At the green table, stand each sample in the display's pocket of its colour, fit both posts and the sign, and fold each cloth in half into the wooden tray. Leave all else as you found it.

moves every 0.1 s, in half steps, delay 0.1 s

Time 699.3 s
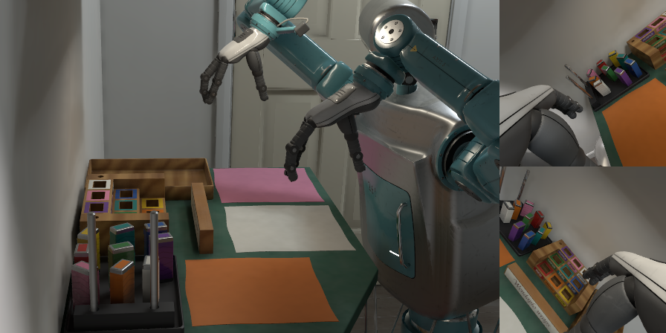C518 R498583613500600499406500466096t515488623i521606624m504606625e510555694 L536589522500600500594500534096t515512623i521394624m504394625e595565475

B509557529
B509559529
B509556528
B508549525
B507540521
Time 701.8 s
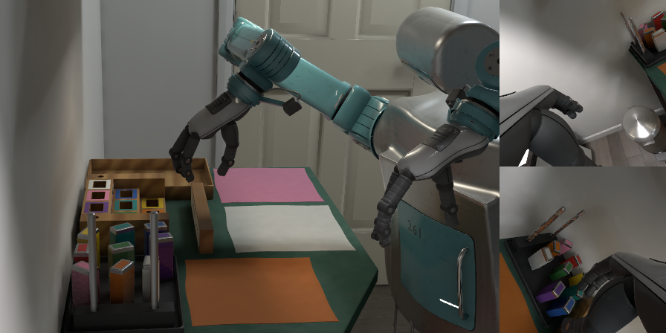C518 R485600546492598520409501458045t516518624i521578625m504579625e502559620 L559589471500600500588500547096t515512623i521394624m504394625e627565431

R452538479512502507500t500498500i500501500m500499500
R455540478510504507500i500504500
R457544479509504504500i500507501
R461548483507502503500
R472548488505500504500e493516482
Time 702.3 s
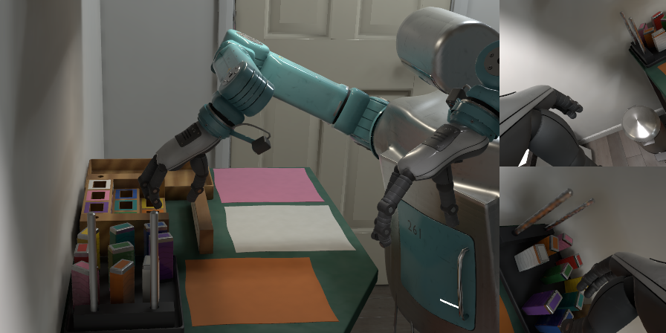C518 R473611541488595530408501461046t515517624i521578625m504577625e499563610 L559589471500600500588500547096t515512623i521394624m504394625e627565431

R483544495e495512491
R492532499
R496524498
R496512498
hold
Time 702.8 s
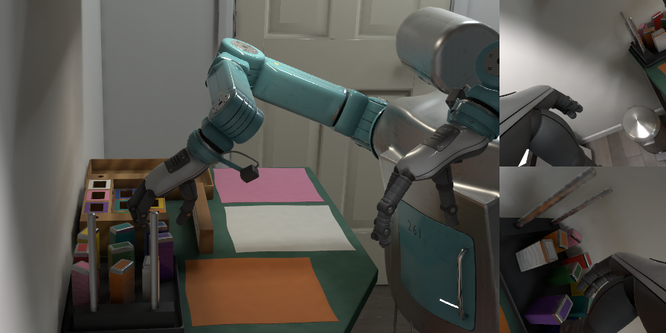C518 R469620539486594532408500461047t515516624i521578625m504578625e497567607 L559589471500600500588500547096t515512623i521394624m504394625e627565431

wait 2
R500504500
R499508502
R499514502
R499520502
R499524502
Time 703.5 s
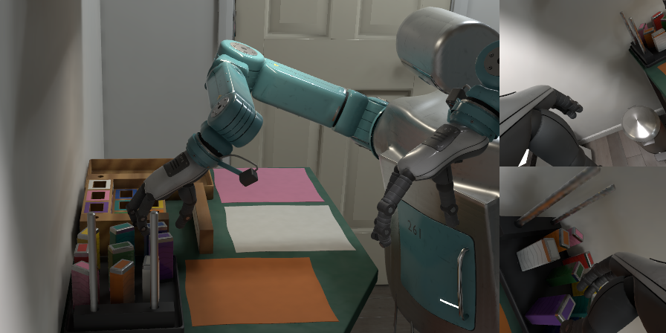C518 R469622540486594531408500460047t515516624i521578625m504578625e497568607 L559589471500600500588500547096t515512623i521394624m504394625e627565431

R499524502
R499522502
R499520502
R500514500
R500508500
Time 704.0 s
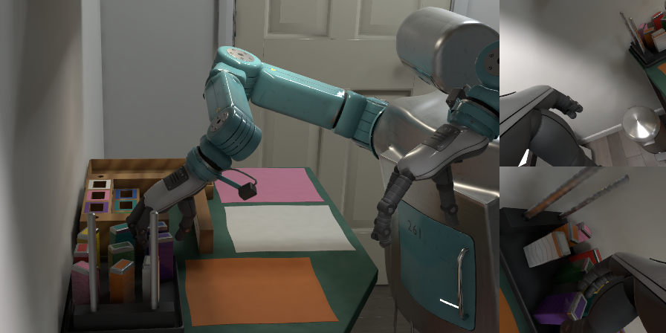C518 R469628540486594532408500461047t515516624i521578625m504578625e496571607 L559589471500600500588500547096t515512623i521394624m504394625e627565431

R500504500
R500502500
hold
hold
Rt500506500i500495500m500495500
hold
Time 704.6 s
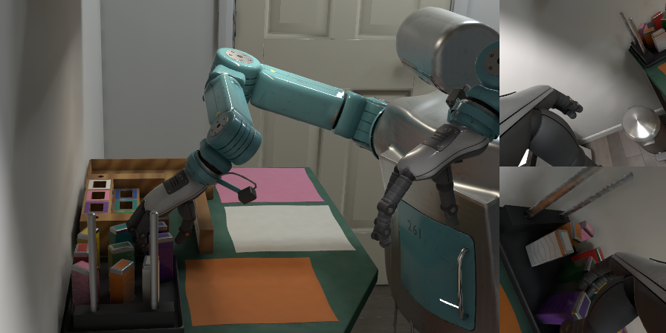C518 R469629540486594531408500461046t515516624i521578625m504577625e496572607 L559589471500600500588500547096t515512623i521394624m504394625e627565431

Ri500495500m500495500
Rt500504500i500495500m500495500
Rt500499500i500495500m500495500
Rt500501500i500499500m500500499
Rt500507499i500497499m500500499
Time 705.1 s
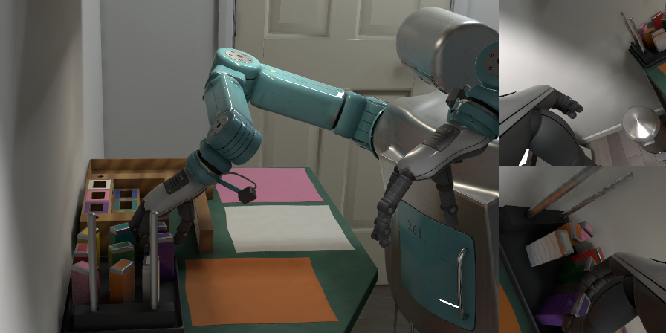C518 R469629540486594531408500460036t515520624i521571626m504571625e496572607 L559589471500600500588500547096t515512623i521394624m504394625e627565431

Rt501514497i500495498m500499499
Ri500493498m500497499
Rt501513497i500492498m500495499
Rt501511498
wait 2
R500488500
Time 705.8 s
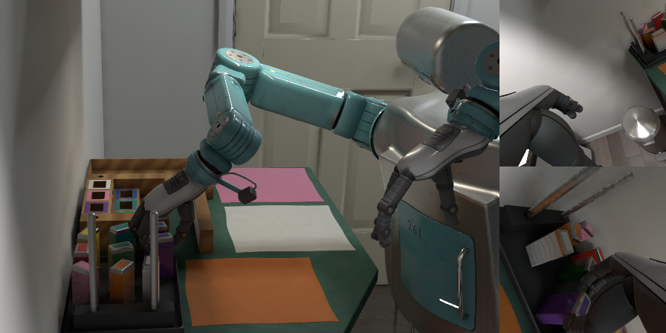C518 R469629540486594531408500460034t516523624i521571625m504571625e495572607 L559589471500600500588500547096t515512623i521394624m504394625e627565431

R500476500
R500460500
R500450500
R500440500e509470499
R500434500e513466499
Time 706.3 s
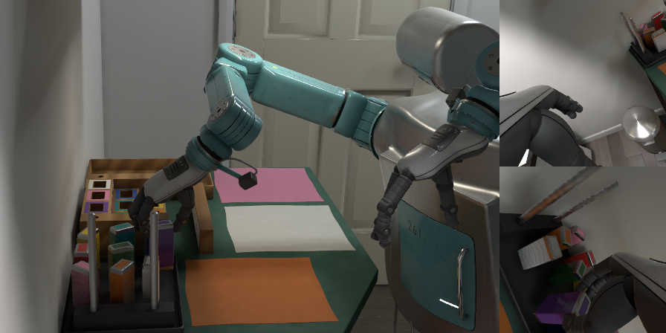C518 R469621540486594531408500460034t516523624i521571625m504571625e496569608 L559589471500600500588500547096t515512623i521394624m504394625e627565431

R499432502e513468506
R496438505500496500500e512472507
R488448512500488500500e508484523
R484464522500480500500e503498538
R477482527500476500500e501508548
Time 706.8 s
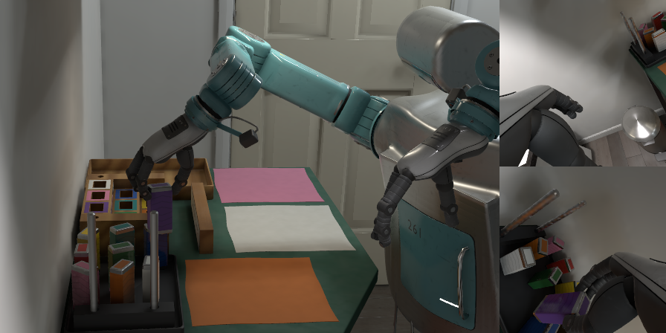C518 R468605541485594531410500457034t516523624i521571625m504571625e499561611 L559589471500600500588500547096t515512623i521394624m504394625e627565431

R477492529500474500500e501512548
R477498527500474500500e502514546
R477500527500474500500
R477500527500474500500
R477500527500474500500
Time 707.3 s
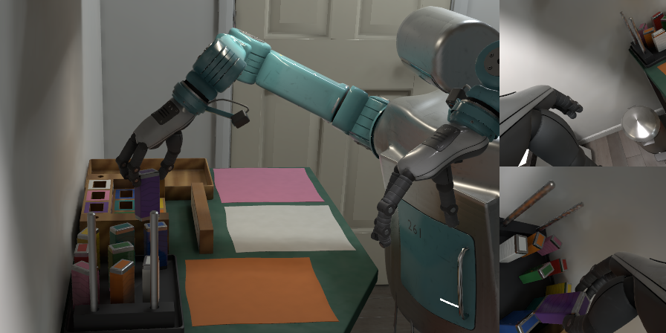C518 R461602548478594527422500437034t516523624i521571625m504571625e500564623 L559589471500600500588500547096t515512623i521394624m504394625e627565431

R477500527500474500500
R477500529500474500500
R477500529500474500500
R479500528500474500500
R477500527500476500500
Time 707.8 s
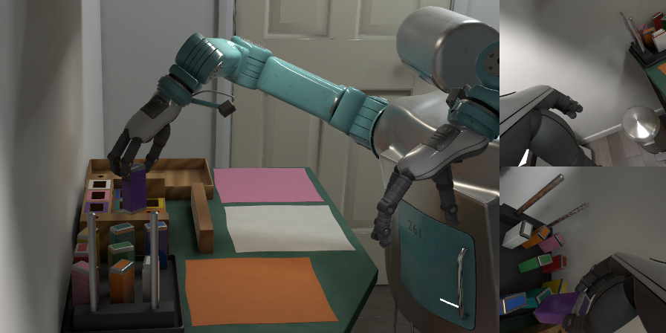C518 R455602556472594521440500420034t516523624i521571625m504571625e501570634 L559589471500600500588500547096t515512623i521394624m504394625e627565431

R477500529500476500500
R477500529500474500500
R477500527500474500500
R477500527500474500500
R477498527500474500500
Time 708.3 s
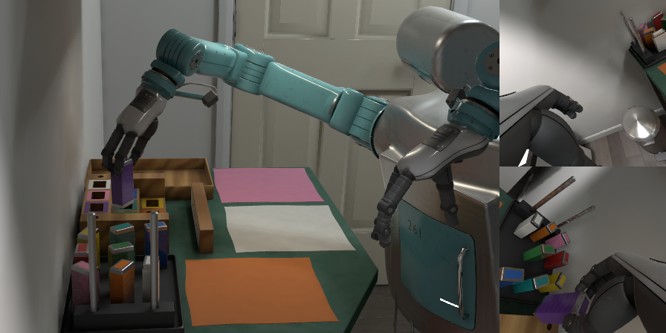C518 R449603563468594514460500408034t516523624i521571625m504571625e503575641 L559589471500600500588500547096t515512623i521394624m504394625e627565431

R477500529500474500500
R477500529500474500500
R477500527500474500500
R477500527500474500500
R477498529500476500500e500500500
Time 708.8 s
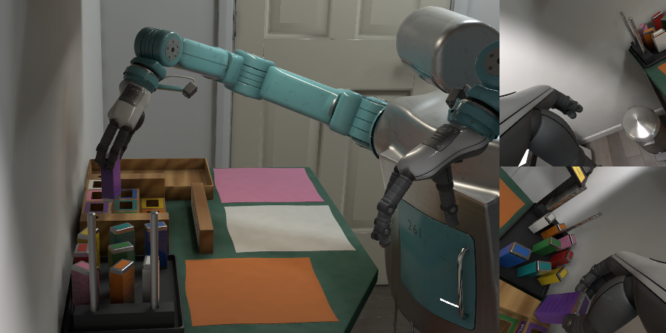C518 R443603570466594505484500401034t516523624i521571625m504571625e504578644 L559589471500600500588500547096t515512623i521394624m504394625e627565431

R477500529502476501500t500512497i499492499
R477502527502474501500
R478508525500474500500
R480516522500480500500
R487524516502486501500
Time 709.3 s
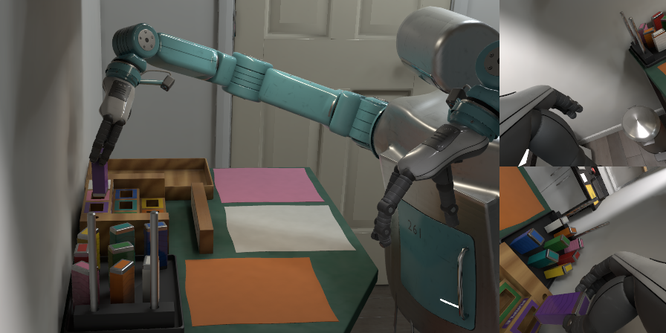C518 R437603577466594497507500400033t515523624i521571625m504571625e502579642 L559589471500600500588500547096t515512623i521394624m504394625e627565431

R492524508502492501500
R497520503
R499512502
hold
hold
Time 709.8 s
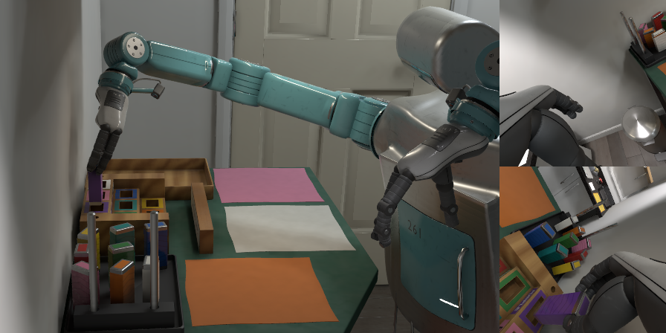C518 R434609579466594495514500401033t515523624i521571625m504571625e502581641 L559589471500600500588500547096t515512623i521394624m504394625e627565431

hold
R500502500498498499500
R501506503497496501500
R500508504497496501500
R501508503
R500510500
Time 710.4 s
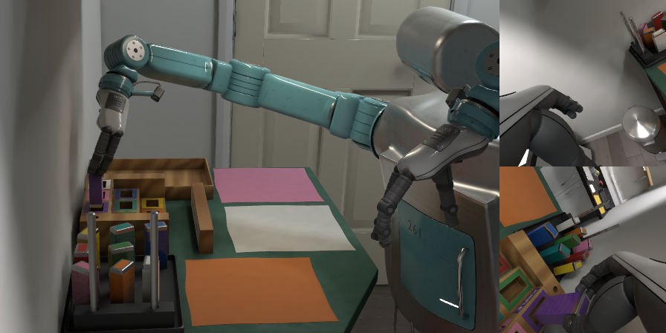C518 R435610580466594493516499401033t515523624i521571625m504571625e502582642 L559589471500600500588500547096t515512623i521394624m504394625e627565431

R500510500
R500510500
R500512500
R500512500
R500510500
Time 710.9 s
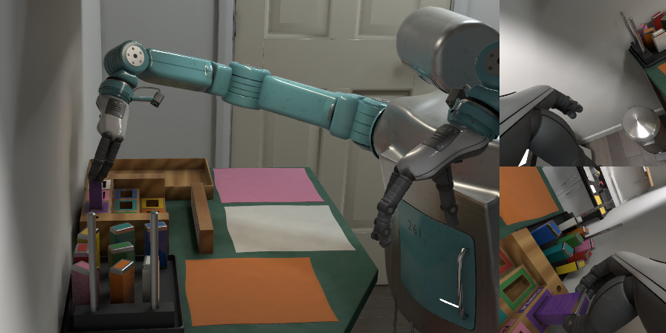C518 R435613580466594493516499401033t515523624i521571625m504571625e502584643 L559589471500600500588500547096t515512623i521394624m504394625e627565431

R500510500
R500512500
R500512500
R500510500
R502510501
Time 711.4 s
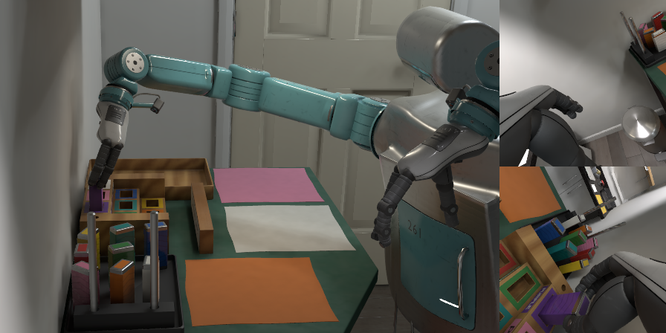C518 R434616580466594493516499401033t515523624i521571625m504571625e502585643 L559589471500600500588500547096t515512623i521394624m504394625e627565431

R500500500
hold
hold
hold
hold
hold
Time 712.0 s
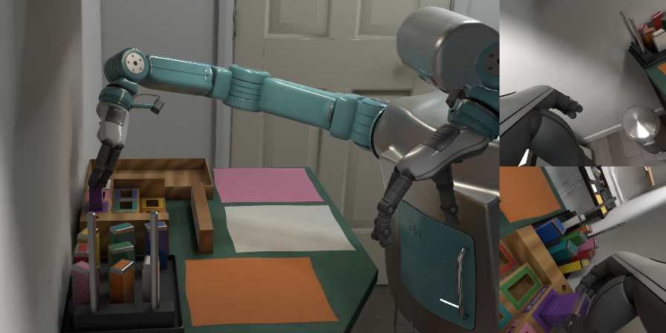C518 R435616580466594493516499401035t515522624i521571626m504572625e502585643 L559589471500600500588500547096t515512623i521394624m504394625e627565431

Rt501509499i500494499m500497500
Rt500502500i500498500m500499500
Rt500499500i500501500m500501500
Rt500499500i500501500
Rt500498500i500502500m500502500
Rt500498500i500503500m500503500
Rt500496500i500504500m500504500
Rt500497500i500504500
hold
Rm500501500
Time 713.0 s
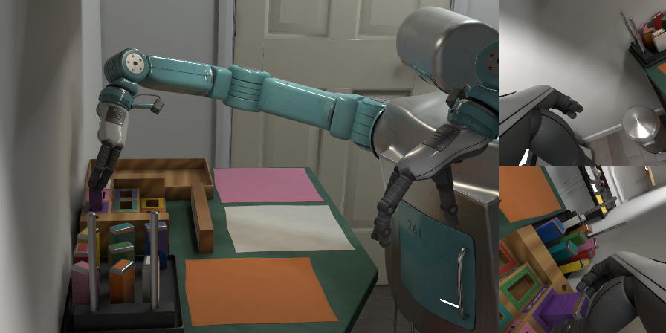C518 R434616580466594493516499401045t515517624i521577626m504577625e502585643 L559589471500600500588500547096t515512623i521394624m504394625e627565431

hold
Rt501499500
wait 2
R501498503
R501494503
R500490500
R499484497
R500478500
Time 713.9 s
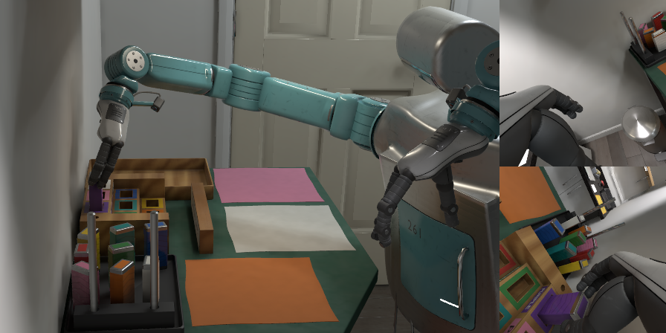C518 R435615580466594493516499401046t515517624i521577626m504577625e502585643 L559589471500600500588500547096t515512623i521394624m504394625e627565431

R500470500
R500470500
R500480500
R500494500
hold
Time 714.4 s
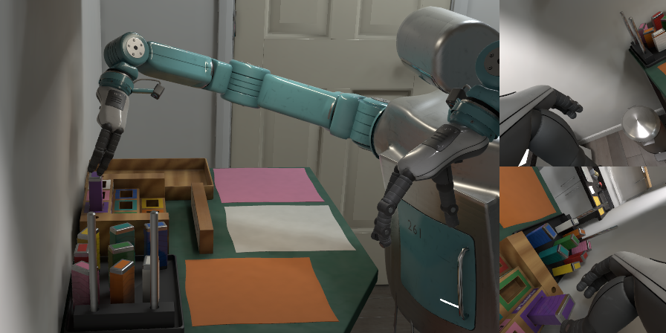C518 R435608580466594493516499401046t515517624i521577626m504577625e502583642 L559589471500600500588500547096t515512623i521394624m504394625e627565431

hold
R507500494501498498500t500503500i500496500m500497500
R517500486502496494500t500502500i500498500m500499500
R526500474502494490500t500507499i500495499m500498499
R534500467503492488500t500503500i500497500m500497500
R543500462504492486500t500503500i500497500m500499500
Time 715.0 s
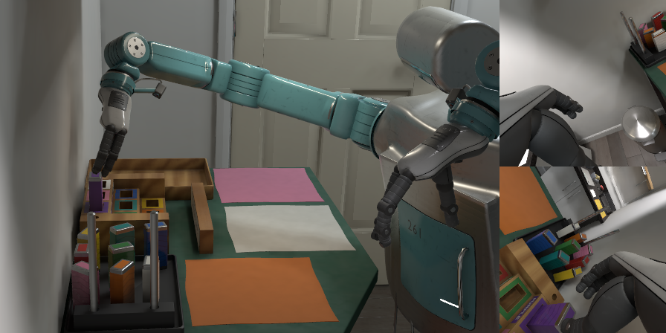C518 R438608577469595493519499402041t515519624i521574625m504575625e501582641 L559589471500600500588500547096t515512623i521394624m504394625e627565431

R546498459504492485500t500499501i500500501m500499501
R547498457505490483500t500501500i500498500e492488477
R548500455505490483500t500507499i500495499m500497499e491484475
R548500455504490485500t499500500i500500499m500499500
R547502457504490485500t500498500i500502500
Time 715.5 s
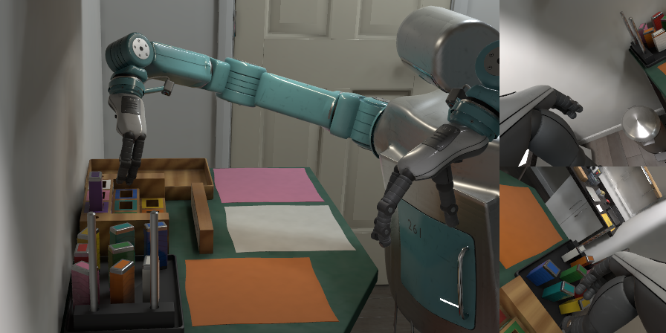C518 R450608566483599496527500404034t516523624i521570625m504573625e499580635 L559589471500600500588500547096t515512623i521394624m504394625e627565431

R547504457504490485500
R544510458504490485500
R540524463504490486500
R532540472503494488500
R518546484
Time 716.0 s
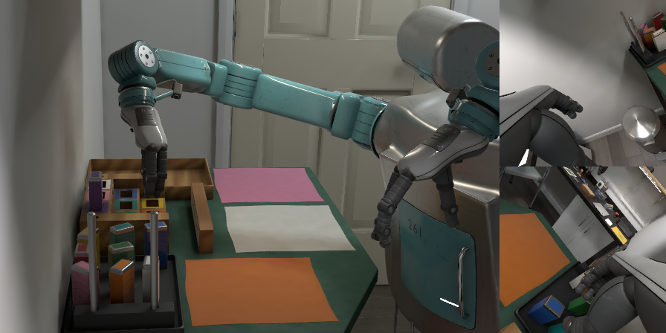C518 R463611555497600499536500407037t515521624i521572625m504573625e497581629 L559589471500600500588500547096t515512623i521394624m504394625e627565431

R507544494501498498500
R500534500
R497524501
R499512502
R500504500
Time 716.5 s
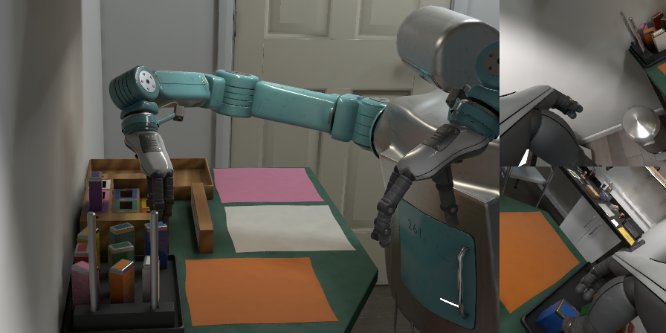C518 R465621553500600500537500407037t515521624i521572625m504573625e496585629 L559589471500600500588500547096t515512623i521394624m504394625e627565431

Re500494500
hold
hold
R500502500
R499508502
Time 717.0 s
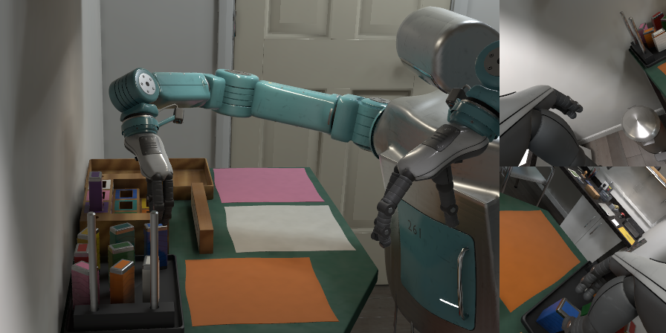C518 R465622553500600500537500407037t515521624i521572625m504573625e496585629 L559589471500600500588500547096t515512623i521394624m504394625e627565431

R499514502500498500500
R499516502500496500500
R500518500
R500520500
R500520500
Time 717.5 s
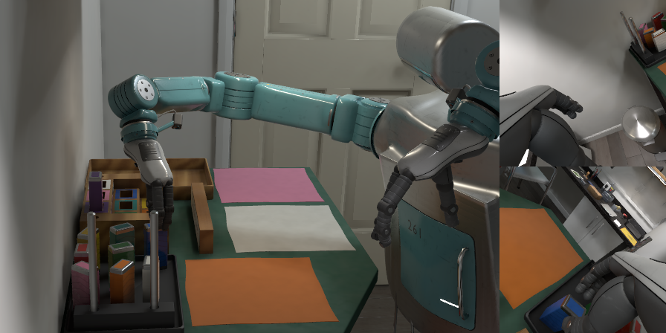C518 R465625553500600500539500408037t515521624i521572625m504573625e496586629 L559589471500600500588500547096t515512623i521394624m504394625e627565431

R500516500
R500512500
R500508500
hold
hold
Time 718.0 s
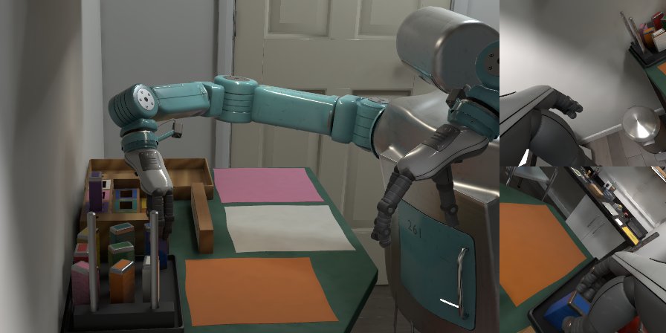C518 R465629553500600500539500408037t515521624i521572625m504573625e496588629 L559589471500600500588500547096t515512623i521394624m504394625e627565431

hold
Rt500504501i500495500m500495500
hold
Rt500504500i500495500m500494500
Rt500506500i500495500m500494500
Ri500495500m500494500
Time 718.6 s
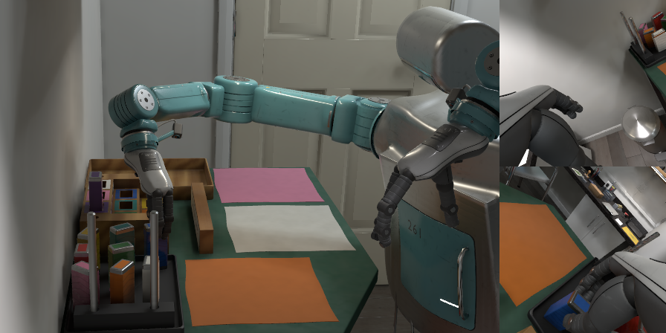C518 R465629553500600500539500408027t516525625i521567625m504567626e496588629 L559589471500600500588500547096t515512623i521394624m504394625e627565431

Rt500505500i500495500m500494500
Rt499500500i500499500m500497500
Rt500506498i500497499m500499499
Rt500511497i500494498m500498498
Rt501515496i500492498m500496498
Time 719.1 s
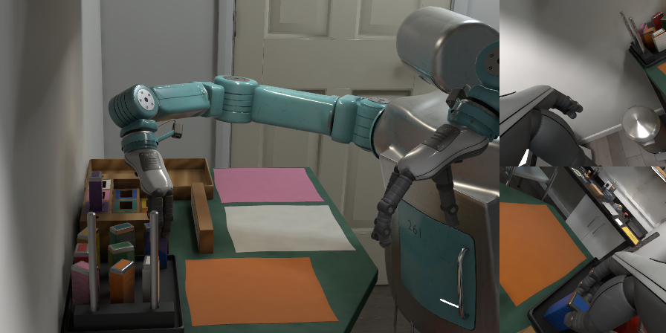C518 R465629553500600500539500408020t515528625i521563625m504563626e496588629 L559589471500600500588500547096t515512623i521394624m504394625e627565431

hold
Ri500491497m501495498
hold
hold
R500490500
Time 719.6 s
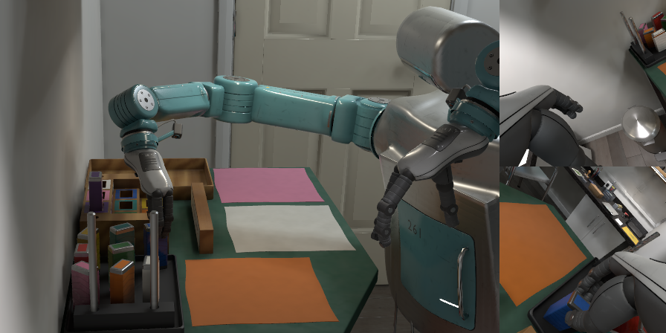C518 R465629553500600500539500408019t515529624i522562625m504563625e496588629 L559589471500600500588500547096t515512623i521394624m504394625e627565431

R500476500
R500460500
R500450500e501474494
R500440500e501470492
R500436500e499470487
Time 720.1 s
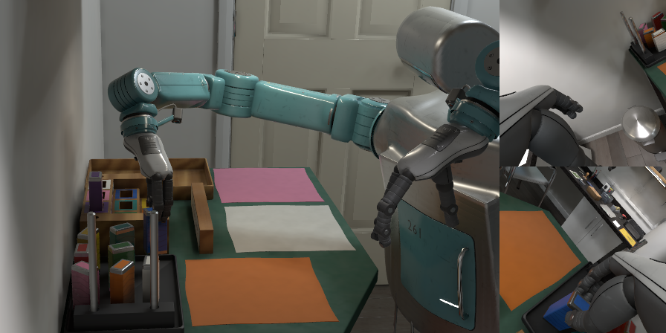C518 R465620553500600500539500408019t515529624i522562625m505563625e496585629 L559589471500600500588500547096t515512623i521394624m504394625e627565431

R498434504500502500500e503472493
R497438507500508500500e503474497
R493452517500516500500e508480512
R492472525501522498500
R490488528500524500500t502514496
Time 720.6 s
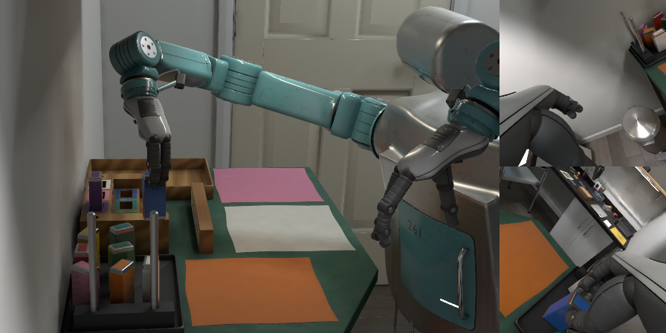C518 R464605556500600500531500405019t515529624i522562625m505563625e497578628 L559589471500600500588500547096t515512623i521394624m504394625e627565431

R487496529500526500500
R488498528500526500500
R490498528500526500500
R490498528500526500500
R487500529500524500500
